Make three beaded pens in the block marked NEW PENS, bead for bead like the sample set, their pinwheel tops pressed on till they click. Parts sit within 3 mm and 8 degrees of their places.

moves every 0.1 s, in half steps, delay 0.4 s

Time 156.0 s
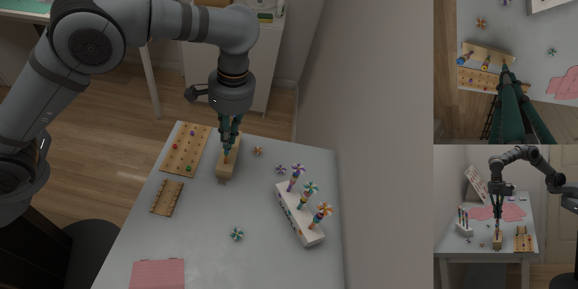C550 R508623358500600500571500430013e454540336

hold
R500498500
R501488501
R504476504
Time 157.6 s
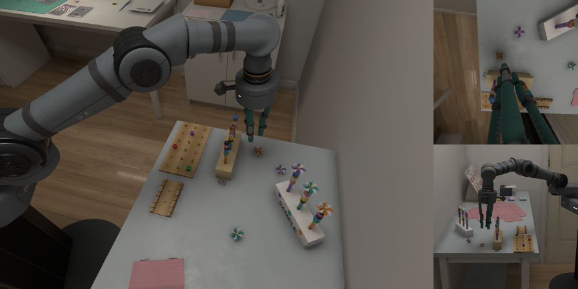C550 R530636375512599503553496415035e467561350

R507520504
hold
hold
hold
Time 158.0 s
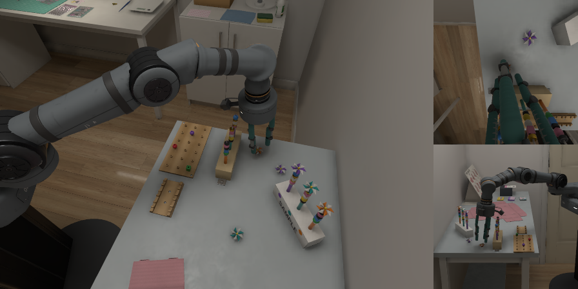C550 R534649378516599504548496412047e469570351

R499512501500502500500
R497524500500506500500
R499526499
R501520499
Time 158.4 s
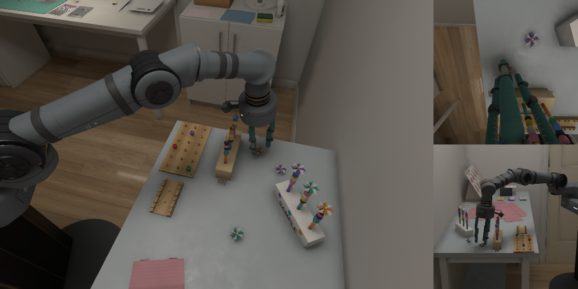C550 R535650378517599505548496412047e469570351

hold
R500504503
hold
R500500500500500500460
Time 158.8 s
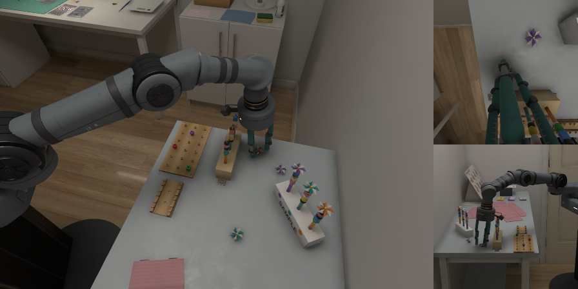C550 R535655378517599504546496411047e469572351

R500500500500500500460
R500500500500500500460
R500500500500500500460
hold
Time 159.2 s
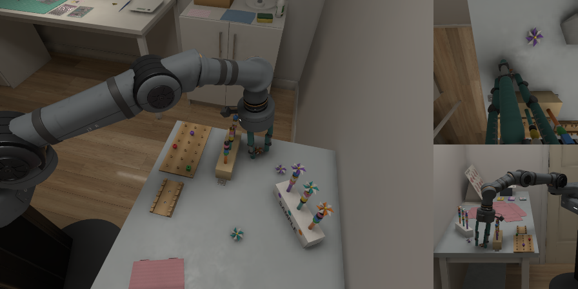C550 R535655378517599504546496411047e469573352

hold
hold
hold
R499490499
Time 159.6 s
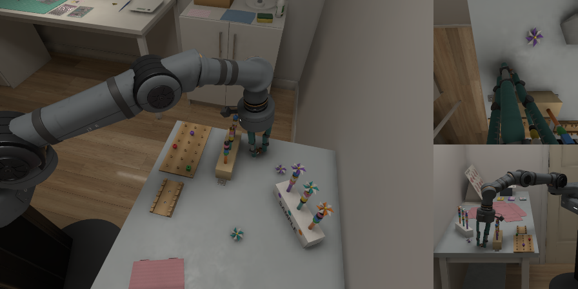C550 R535655378517599504546496411031e469573352

R496472496
R488446492
R480420483500498500500
R470406477501494501500
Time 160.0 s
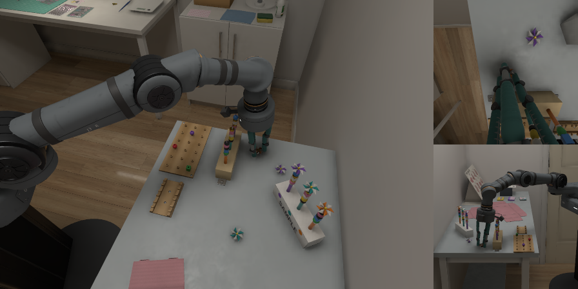C550 R535655378517599504546496411030e469573352

R460402470500492503500
R454408464500492503500e459430458
R445412459499490501500e454434453
R438424452500490503500e445430447
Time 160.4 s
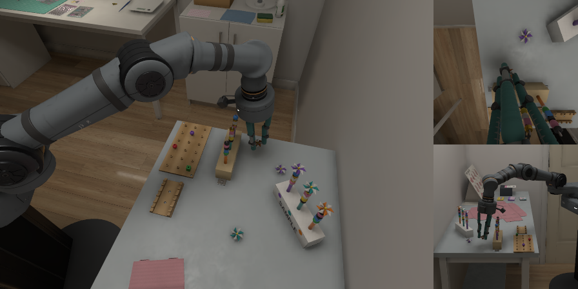C550 R531639375518598505548496412030e464559347

R432440449500494503500e442434448
R440462456499496504500
R453482466
R471494478
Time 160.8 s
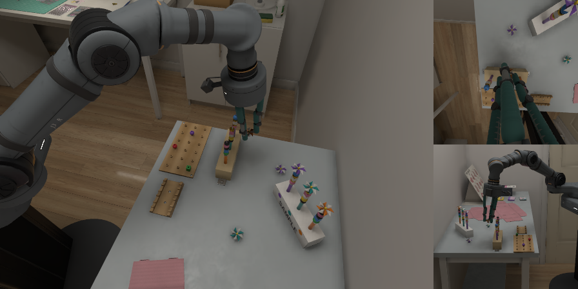C550 R520620366518598506554496416030e453543336

hold
hold
hold
hold
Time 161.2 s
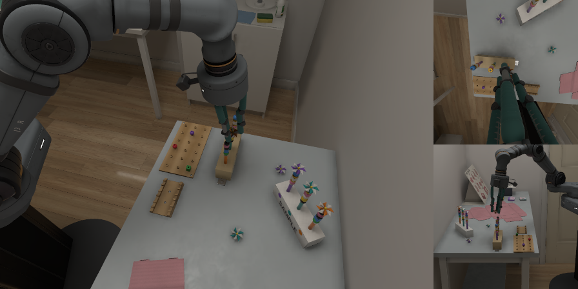C550 R509614359517598506555496417030e444535328

R493510502
R487520505501502499500
R490520504
R494516503
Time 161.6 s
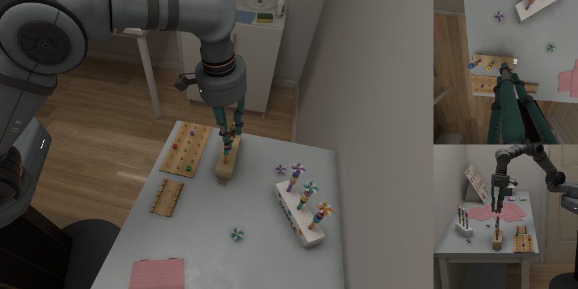C550 R509614358516599506555496417030e444535328

R499516501
R501516499
R501512499
R500510500
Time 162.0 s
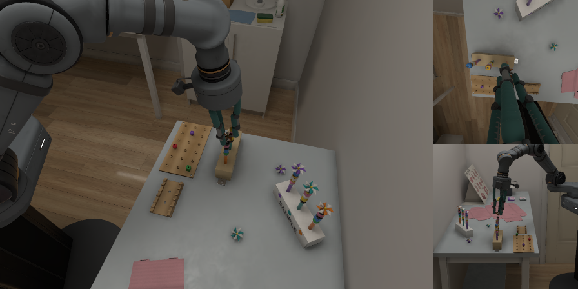C550 R507618359517598506555496416030e443535328

hold
R500508500499500501500
R500502500499500504500
R500494500499500507500
